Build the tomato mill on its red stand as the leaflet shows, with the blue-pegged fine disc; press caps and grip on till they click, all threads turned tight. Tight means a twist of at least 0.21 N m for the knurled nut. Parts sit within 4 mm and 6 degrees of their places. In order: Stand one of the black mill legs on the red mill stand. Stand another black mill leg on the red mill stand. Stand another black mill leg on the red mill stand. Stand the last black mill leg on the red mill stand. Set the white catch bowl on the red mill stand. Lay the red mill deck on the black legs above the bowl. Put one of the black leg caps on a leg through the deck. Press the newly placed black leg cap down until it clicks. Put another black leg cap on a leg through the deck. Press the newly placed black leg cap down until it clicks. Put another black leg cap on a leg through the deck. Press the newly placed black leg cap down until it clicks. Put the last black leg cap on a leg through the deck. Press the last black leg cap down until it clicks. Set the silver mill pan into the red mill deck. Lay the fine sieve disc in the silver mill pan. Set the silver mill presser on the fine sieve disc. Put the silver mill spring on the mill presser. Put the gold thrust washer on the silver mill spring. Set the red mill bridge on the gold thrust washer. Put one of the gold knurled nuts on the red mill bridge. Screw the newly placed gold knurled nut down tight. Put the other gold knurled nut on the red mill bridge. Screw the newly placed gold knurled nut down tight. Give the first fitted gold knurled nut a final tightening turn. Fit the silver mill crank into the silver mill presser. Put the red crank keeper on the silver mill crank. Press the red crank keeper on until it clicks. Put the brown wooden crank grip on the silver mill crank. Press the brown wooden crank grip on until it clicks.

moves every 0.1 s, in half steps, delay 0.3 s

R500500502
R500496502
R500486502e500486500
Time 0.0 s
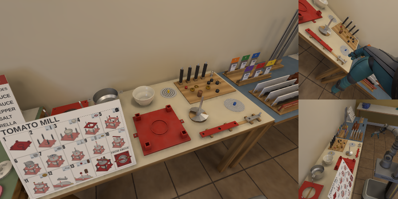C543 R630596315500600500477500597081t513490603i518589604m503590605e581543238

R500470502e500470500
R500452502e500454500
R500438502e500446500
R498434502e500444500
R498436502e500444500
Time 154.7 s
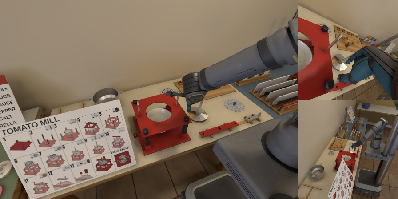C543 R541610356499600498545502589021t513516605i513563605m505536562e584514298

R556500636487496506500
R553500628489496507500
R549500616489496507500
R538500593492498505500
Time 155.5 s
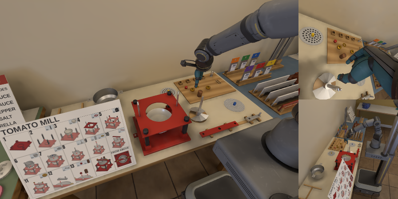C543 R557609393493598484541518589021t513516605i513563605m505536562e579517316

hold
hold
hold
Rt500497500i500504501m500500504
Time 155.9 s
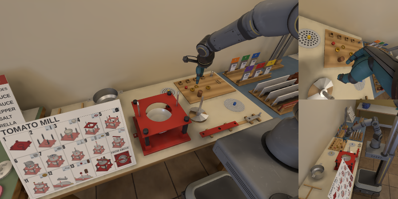C543 R558609397493598483541519590021t513516605i513563605m505536562e579518318

Rt500489501i501512501m500502517
Rt500480500i501520500m499519536
R502500501t500478498i504519499m498546538
Rt500483497i504514498m499546525
Ri503507498m500535508
Rt500496499m500517500
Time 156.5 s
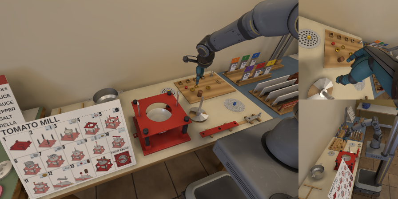C543 R558609397493598483541519590046t513502606i514578606m504544589e579518318

hold
hold
B500502500
B501508500
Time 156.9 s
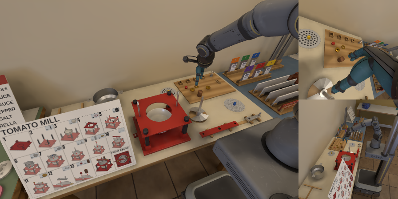C543 R558609397493598483541519590081t513490603i517586605m503587605e579518318

B503516500
B504524500
B506531499
B507538499
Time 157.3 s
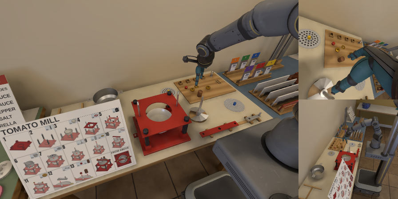C543 R557609397492598483540519590081t513489603i517585605m503589605e576518317

B508545499
B508551499
B510557499
B511561499
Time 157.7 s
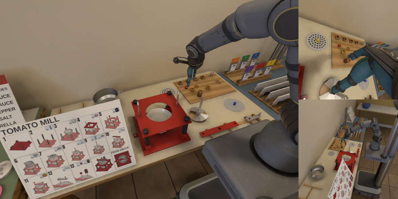C543 R543609395492598483541519589081t513489603i517585605m503589605e561518315

B512566499
B512569499
B512572499
B512574499
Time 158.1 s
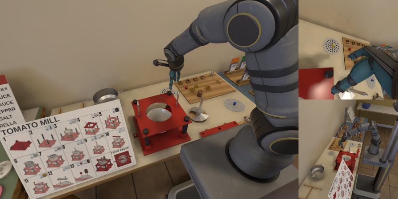C543 R519609391492598483541519589081t513489603i517585605m503589605e536518311

B513575498
B513575498
B513575499
B513574499
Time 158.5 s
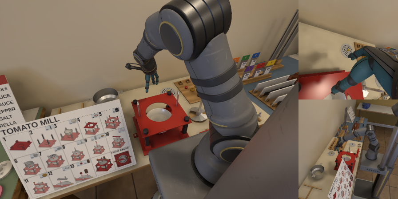C543 R490609387492598483541519589081t513489603i517586605m503589605e506518307

B513571499
B512567499
B511564499
B510560499
